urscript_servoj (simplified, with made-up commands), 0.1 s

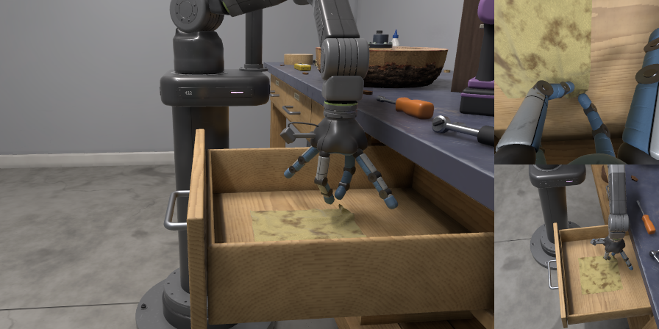R joints -59 74 -52 78 -117 -59 45, 534 260 659, 0 0 -100, -64 77 0, 14, tips 0 -16 147, 115 0 129, 0 14 146, -115 0 129. Camera 1273 22 953, -95 9 -30, 9 100 0
servoj([-1.0278, 1.2893, -0.9160, 1.3563, -2.0461, -1.0315, 0.7771])
rq_move(231)
set_thumb([0.000, -0.016, 0.147])
set_index([0.115, 0.000, 0.129])
set_middle([0.000, 0.014, 0.146])
set_ring([-0.115, 0.000, 0.129])

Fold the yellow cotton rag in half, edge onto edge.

servoj([-1.0441, 1.2863, -0.9075, 1.3532, -2.0551, -1.0270, 0.7376])
rq_move(187)
set_thumb([0.000, -0.028, 0.147])
set_index([0.114, 0.000, 0.130])
set_middle([0.000, 0.028, 0.146])
